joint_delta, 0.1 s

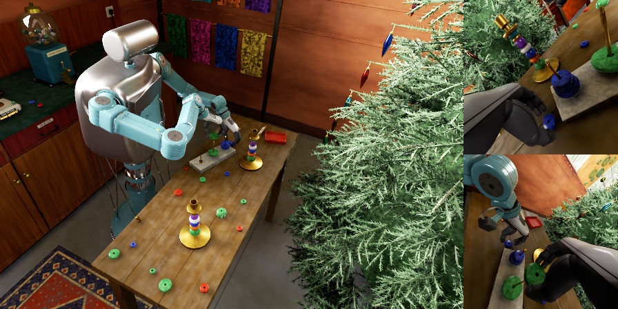R joints 84 13 -87 113 43 -85 74, 424 57 161, 0 0 -100, 90 43 0, 44, tips 15 17 125, 24 76 126, 6 77 125. L joints 26 37 -31 111 31 -70 19, 488 205 27, 0 0 -100, -94 34 0, 38, tips 15 -20 125, 23 -72 125, 6 -73 125. Torso joints 321. Base. Camera 704 -1074 1010, -12 76 -64, 98 21 6

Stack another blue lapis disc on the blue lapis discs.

R480500484494474514503485t500506499i500497500m500498499 L490496496484492522495488t500493500i500505500m500505500
